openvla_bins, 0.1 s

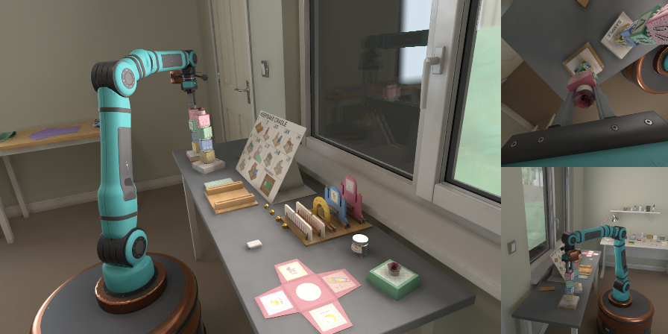R -296 -320 1677, 7 93 35, -6 36 -93, 35. Base. Camera 553, -7 -93 -35

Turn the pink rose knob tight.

128 128 128 131 168 143 56 128 128 128
